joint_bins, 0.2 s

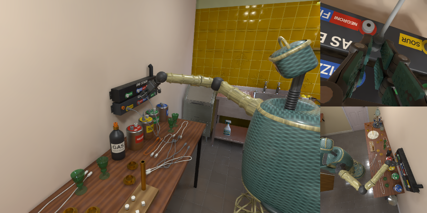R joints 106 44 86 85 -109 -63 44, 997 -262 388, 70 3 -71, -5 100 0, 15. Torso joints 687. Base. Camera 256 916 804, 42 -84 -35, -89 -45 1

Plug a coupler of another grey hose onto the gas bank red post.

126 129 126 128 127 131 129 0 128 128 128 128
